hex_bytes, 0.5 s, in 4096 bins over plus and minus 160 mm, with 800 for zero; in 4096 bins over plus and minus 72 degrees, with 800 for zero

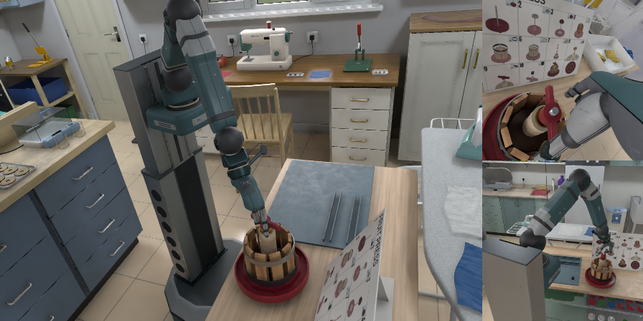R -39 678 779, 9 98 19, 21 17 -96, 72, tips 15 -12 123, 15 105 124, 7 43 74. Base. Camera 1699, -7 53 85, 99 14 0

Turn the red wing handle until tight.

7096FB79D9416F76F5412800800800800800800800800800800800800
